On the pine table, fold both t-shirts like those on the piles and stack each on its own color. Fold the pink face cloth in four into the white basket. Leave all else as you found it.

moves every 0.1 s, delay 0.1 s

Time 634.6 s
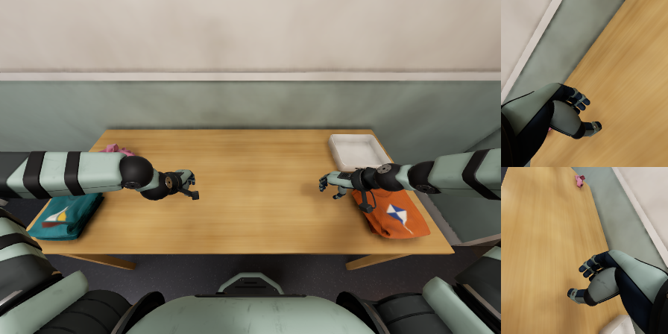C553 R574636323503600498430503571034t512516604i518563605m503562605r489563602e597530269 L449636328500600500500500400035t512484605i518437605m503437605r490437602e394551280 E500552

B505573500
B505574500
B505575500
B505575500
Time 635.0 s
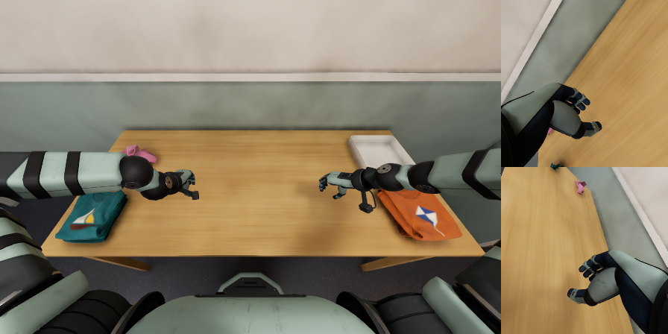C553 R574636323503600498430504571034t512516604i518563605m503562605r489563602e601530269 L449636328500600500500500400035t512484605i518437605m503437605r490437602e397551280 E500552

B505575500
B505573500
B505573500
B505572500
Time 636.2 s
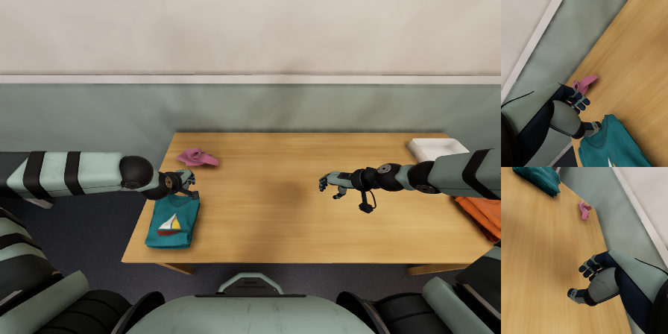C553 R574636323503600498430504571034t512516604i518563605m503562605r489563602e598530269 L449637328500600500500500400035t512484605i518437605m503437605r490437602e395551280 E500552

B503550500
B503547500
B503545500
B503541500
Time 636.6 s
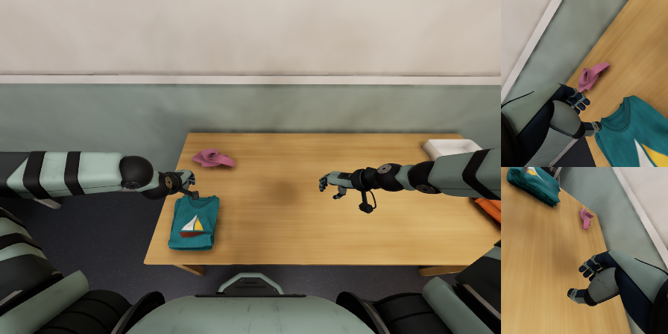C553 R574636323503600498430504571034t512516604i518563605m503562605r489563602e599530269 L449636328500600500500500400035t512484605i518437605m503437605r490437602e395551280 E500552

B502536500
B502532500
B502527500
B502523500
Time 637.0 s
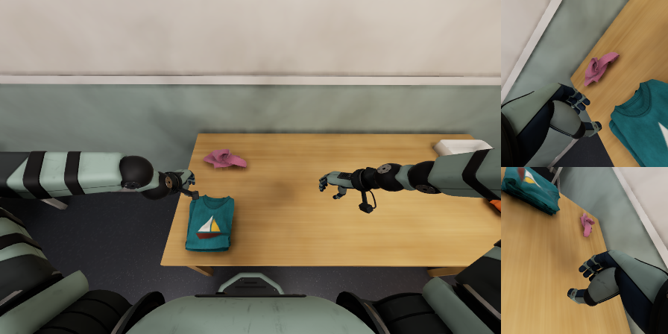C553 R574636323503600498430504571034t512516604i518563605m503562605r489563602e601530269 L449637328500600500500500400035t512484605i518437605m503437605r490437602e397551280 E500552

B501519500
B501515500
B501510500
B500505500
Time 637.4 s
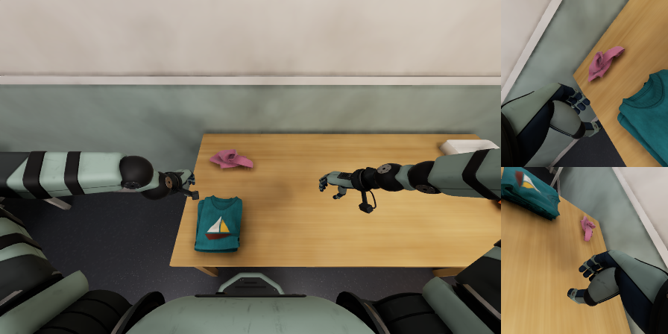C553 R574636323503600498430504571034t512516604i518563605m503562605r489563602e602530269 L449637328500600500500500400035t512484605i518437605m503437605r490437602e398551280 E500552

hold
hold
hold
hold
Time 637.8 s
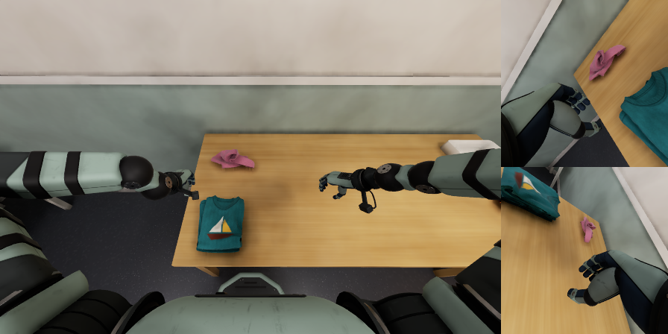C553 R574636323503600498430503571034t512516604i518563605m503562605r489563602e601530269 L449636328500600500500500400035t512484605i518437605m503437605r490437602e397551280 E500552

hold
hold
hold
hold
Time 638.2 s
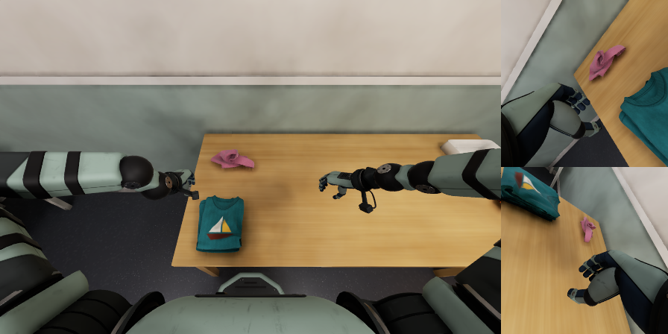C553 R574636323503600498430504571034t512516604i518563605m503562605r489563602e601530269 L449637328500600500500500400035t512484605i518437605m503437605r490437602e398551280 E500552

L502499501501502501500t500501500i500498500m500498500r500498500
L505499504502504502500t500505500i500495500m500495500r500495500
L508500509503507504500t500506500i500494500m500494500r500494500
L511501512505510505500
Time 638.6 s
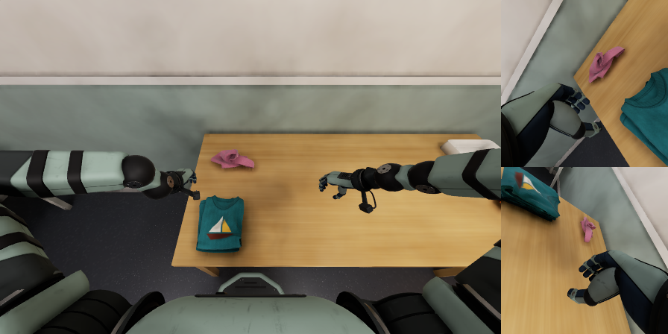C553 R574636323503600498430504571034t512516604i518563605m503562605r489563602e601530269 L451637331496600503492503400044t512489605i518432605m503432605r490432602e399551282 E500552

L513501514506512506500
L514501516506513507500
L514502517506514507500
L514502517506514507500
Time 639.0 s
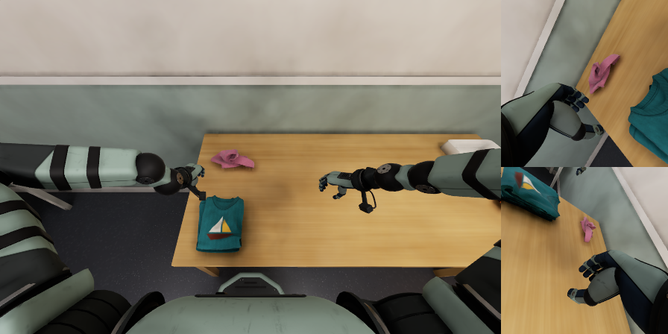C553 R574636323503600498430504571034t512516604i518563605m503562605r489563602e601530269 L456637339488598513473510404046t512490605i518431605m503431605r490431602e403552286 E500552

L514503517506513507500
L514503517506513507500
L514504517506513507500
L514504517507513507500
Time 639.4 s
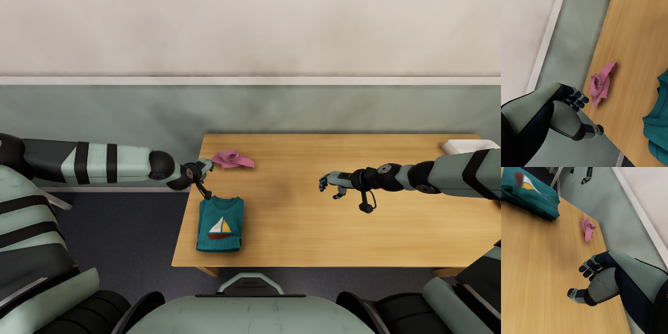C553 R574636323503600498430504571034t512516604i518563605m503562605r489563602e601529269 L461639346482596523456513411047t512490605i518431605m503431605r490431602e407554291 E500552

L515505517507514507500
L514505518506514507500e507510509
L515505518506514507500e508511510
L515505518506513506500
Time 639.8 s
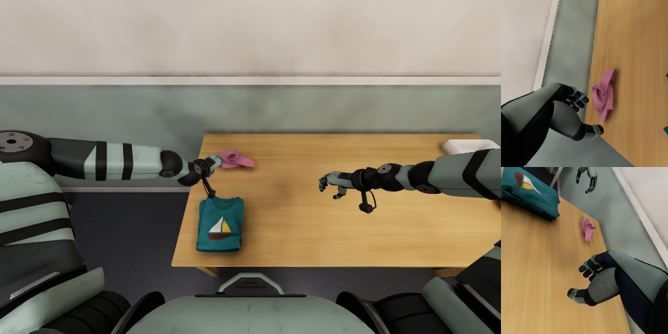C553 R574636323503600498430504571034t512516604i518563605m503562605r489563602e601529269 L467641354478591535438515423047t512490605i518431605m503431605r490431602e411557295 E500552

L515505519506513506500
L514506519506514507500
L514507519506514507500
L514508519506514507500
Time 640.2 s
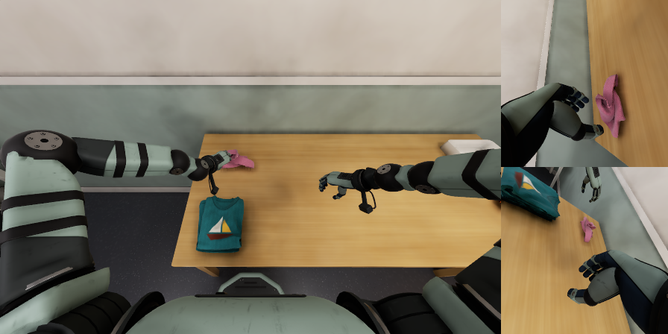C553 R574637323503600498430503571034t512516604i518563605m503562605r489563602e601530269 L473644363477585547423514438047t512490605i518431605m503431605r490431602e416560299 E500552

L515509520507513507500
L515511520507513507500
L515513520506513506500
L515514520506514506500
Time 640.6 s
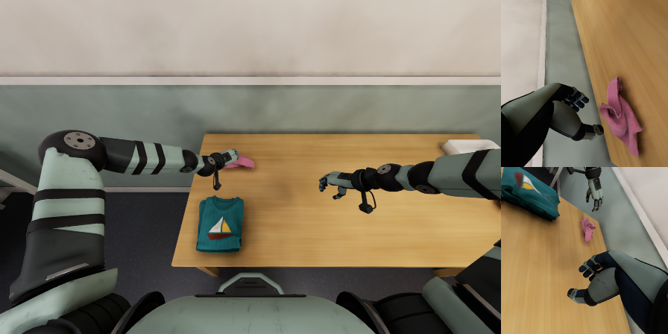C553 R574637323503600498430503571034t512516604i518563605m503562605r489563602e601530269 L481649373479577560410510457047t512490605i518431605m503431605r490431602e424565303 E500552

L515514520506514507500e519520510
L515515521506513507500
L513515520506512506500
L512514518505511506500
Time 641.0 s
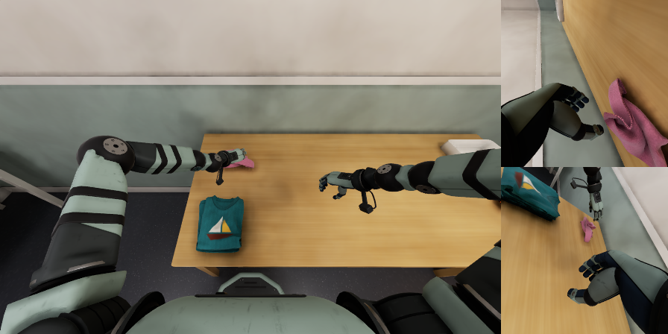C553 R574636323503600498430503571034t512516604i518563605m503562605r489563602e601529268 L486654382483571569404504473047t512490605i518431605m503431605r490431602e432572307 E500552

L510510514504509504500
L507506509503506502500
L502503504502503501500
hold
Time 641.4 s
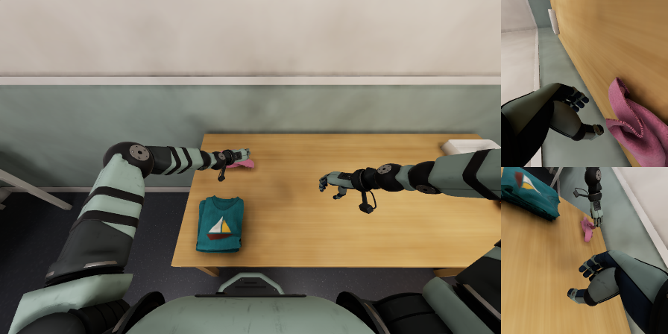C553 R574637322503600498430503571034t512516604i518563605m503562605r489563602e601529268 L490657387487567573402500483047t512490605i518431605m503431605r490431602e437577308 E500552

hold
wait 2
L499501501
L498504503
L497507506
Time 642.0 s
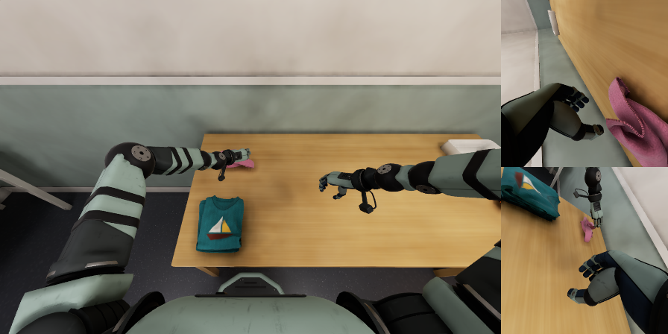C553 R574637323503600498430503571034t512516604i518563605m503562605r489563602e601529269 L490658387487567573402500483047t512490605i518431605m503431605r490431602e437578308 E500552

L496509510500500500500
L496511512
L495512513
L495513513
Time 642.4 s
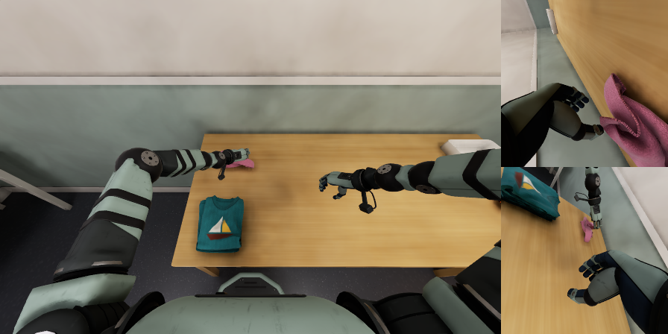C553 R574637323503600498430503571034t512516604i518563605m503562605r489563602e601529268 L488662392487567573402500483047t512490605i518431605m503431605r490431602e441584309 E500552

L495513513
L495512512
L496511511
L497507508
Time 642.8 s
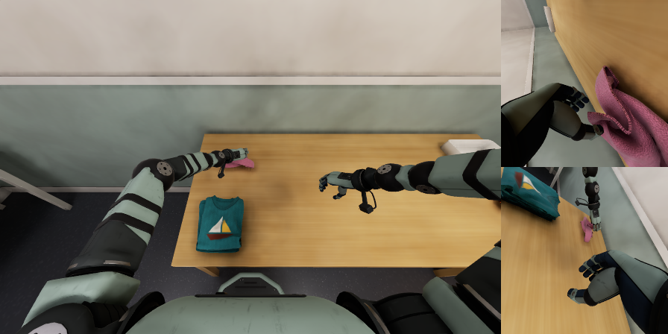C553 R574637322503600498430503571034t512516604i518563605m503562605r489563602e601529268 L486668398487567573402500483047t512490605i518431605m503431605r490431602e445594308 E500552

L498504504
L498502501
hold
L499499498
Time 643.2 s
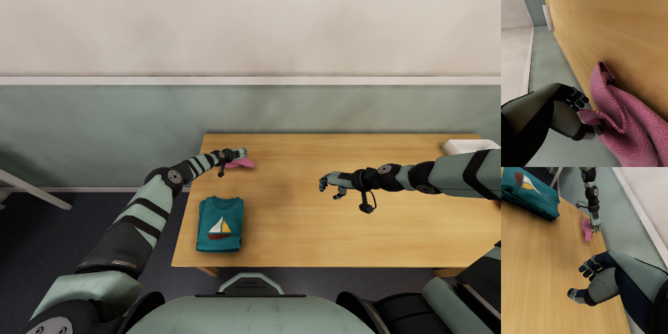C553 R574637322503600498430503571034t512516604i518563605m503562605r489563602e601529268 L486670400487567573401500483047t512490605i518431605m503431605r490431602e448598307 E500552

hold
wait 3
L498498499
hold
hold
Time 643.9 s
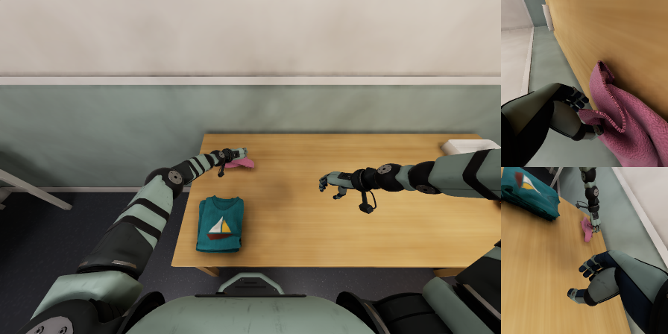C553 R574637322503600498430503571034t512516604i518563605m503562605r489563602e601529268 L486670400487567573402500483047t512490605i518431605m503431605r490431602e448598307 E500552

hold
Lt500495500i500504500m500503500r500503500
Lt500494500i500505500m500505500r500505500
Lt500494500i500505500
Lt500495500i500505500m500505500r500505500
Lt500496500i500504500m500505500r500505500
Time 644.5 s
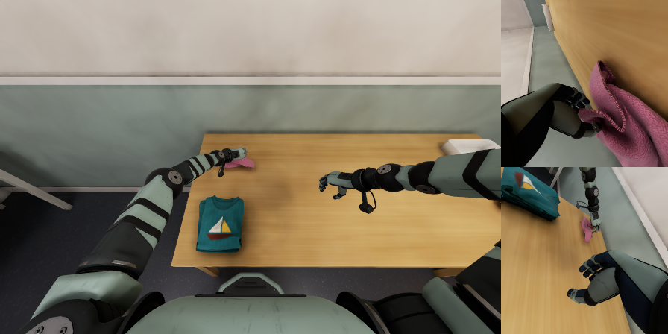C553 R574637322502600498430503571034t512516604i518563605m503562605r489563602e601529268 L486670400487567573402500483034t512484605i518438605m503437605r490437602e448598307 E500552

Lt500496500i500504500
Lt500496500i500504500m500505500r500504500
Lt500496500i500504500m500504500r500504500
Lt500496500i500504500m500504500r500504500
